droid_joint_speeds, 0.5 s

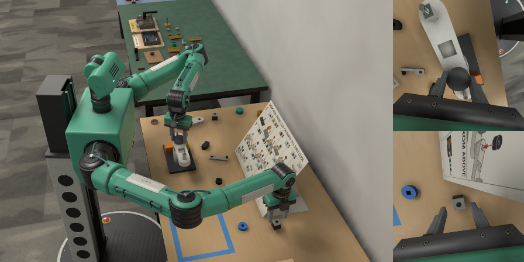R joints 97 34 -99 68 -83 87 -79, 737 -275 62, 1 0 -100, 93 38 1, 51. L joints 106 34 -87 137 107 -89 -3, 342 98 132, 1 2 -100, -96 26 0, 44. Torso joints 491. Base. Camera 497 -1443 1325, -4 80 -60, 100 5 -1

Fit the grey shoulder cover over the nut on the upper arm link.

[0.00, 0.00, 0.00, 0.00, 0.00, 0.00, 0.00, 0.54, -0.01, 0.00, -0.01, 0.00, -0.02, 0.00, 0.00, 0.50, 0.000, 0.000, 0.000, 0.000]
